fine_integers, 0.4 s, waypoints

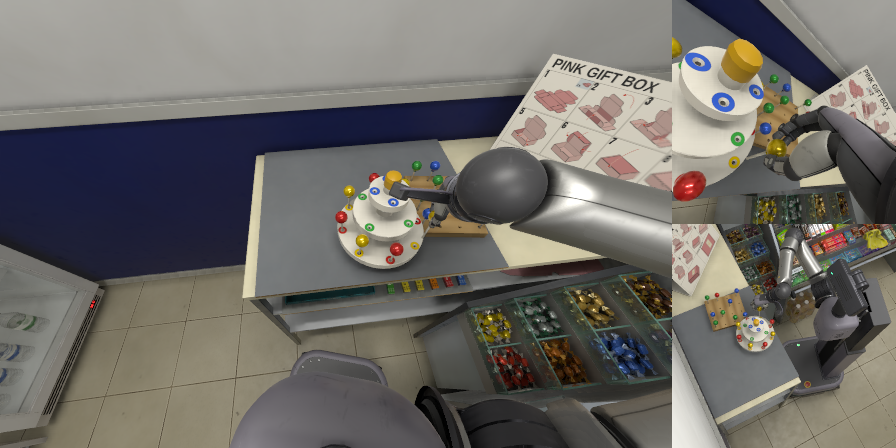R 390 -127 167, -1 4 -100, 95 -30 -2, 19, tips 13 24 104, 20 56 105, 5 57 105, -8 35 47. Base. Head 9 56. Camera 120 10 510, 55 9 -83, 16 -99 0
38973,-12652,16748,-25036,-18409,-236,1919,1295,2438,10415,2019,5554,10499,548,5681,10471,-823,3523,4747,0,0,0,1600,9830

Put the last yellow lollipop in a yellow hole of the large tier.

38386,-12141,14997,-25792,-17119,-207,451,1401,3539,10114,1931,4980,10308,534,5115,10284,-823,3592,4675,1,-9,-3,1597,9825
